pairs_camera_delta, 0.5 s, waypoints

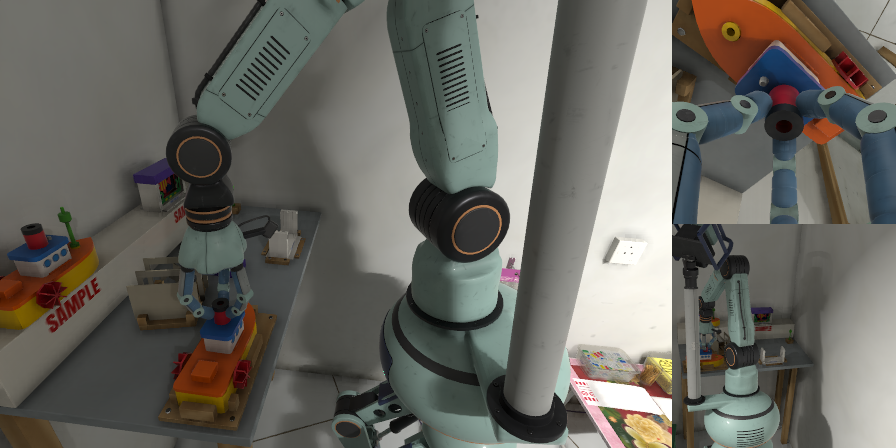R -182 130 540, -6 89 46, 11 46 -88, 20, tips 0 -18 145, 16 9 145, -16 9 146. Base. Camera 495, 5 -89 -46

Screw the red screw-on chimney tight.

position x=+0 y=-1 z=-1 rotation rx=-3.5 ry=+56.2 rz=+28.8 grip=-15 thumb thumb_x=+0 thumb_y=+8 thumb_z=-3 index index_x=-10 index_y=-5 index_z=-5 middle middle_x=+11 middle_y=-7 middle_z=-6 | base forward=+1 left=+0 turn_left=+0.0
